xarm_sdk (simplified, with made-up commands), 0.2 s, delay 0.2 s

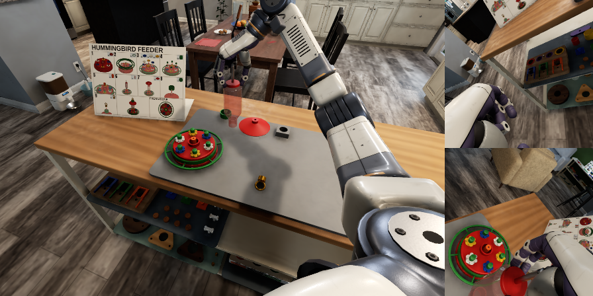R 593 -386 265, 1 -1 -100, 51 86 0, 37, tips 15 19 124, 25 70 125, 6 71 126, -10 42 56, -22 42 51. L 450 340 76, 8 -4 -100, -90 42 -9, 23, tips 17 -20 106, 16 -73 108, 6 -44 74, -10 -40 66, -21 -39 59. Base. Head -33 44. Camera 120 -45 546, 61 -39 -69, -54 -84 0
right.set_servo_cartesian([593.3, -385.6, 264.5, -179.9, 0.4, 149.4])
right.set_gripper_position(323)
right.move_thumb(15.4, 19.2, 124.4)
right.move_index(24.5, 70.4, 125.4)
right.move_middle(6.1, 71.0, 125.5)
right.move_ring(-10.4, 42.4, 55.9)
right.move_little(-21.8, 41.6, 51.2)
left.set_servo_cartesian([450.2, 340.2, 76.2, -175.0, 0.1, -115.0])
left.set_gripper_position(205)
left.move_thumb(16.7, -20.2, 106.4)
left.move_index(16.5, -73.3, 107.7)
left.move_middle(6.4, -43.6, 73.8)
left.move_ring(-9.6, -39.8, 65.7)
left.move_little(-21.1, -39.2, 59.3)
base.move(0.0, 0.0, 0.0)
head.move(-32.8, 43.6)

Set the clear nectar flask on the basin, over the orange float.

right.set_servo_cartesian([622.0, -289.6, 258.3, -180.0, 0.2, 176.7])
right.set_gripper_position(191)
right.move_thumb(17.0, 40.1, 119.5)
right.move_index(22.8, 59.1, 122.6)
right.move_middle(6.3, 59.2, 121.3)
right.move_ring(-10.6, 42.7, 55.5)
right.move_little(-21.1, 41.0, 51.5)
left.set_servo_cartesian([449.8, 340.6, 76.0, -174.9, 0.0, -115.0])
left.set_gripper_position(206)
left.move_thumb(17.0, -20.2, 106.4)
left.move_index(16.4, -73.2, 107.6)
left.move_middle(6.4, -43.6, 73.9)
left.move_little(-21.0, -39.4, 59.1)
